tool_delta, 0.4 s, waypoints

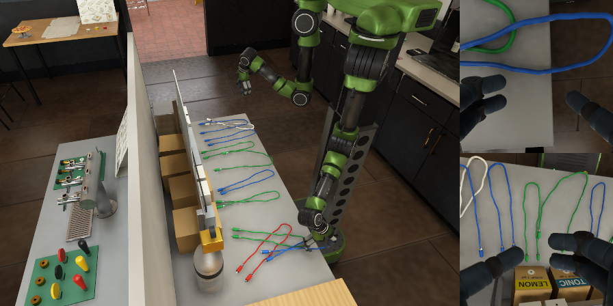R 63 877 1505, 5 98 -18, 43 -18 -88, 23, tips 0 -21 129, 12 20 130, -12 20 131. L 367 1187 705, 0 100 0, 100 0 8, 61, tips 0 39 138, 12 -39 139, -12 -38 139. Base. Camera 1229, -1 66 75, 100 2 0

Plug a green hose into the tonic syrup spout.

R500500500500500500501t500500500i500500500m500500500 L501500478500500500499t500500500i500500500m500500500 B500500500
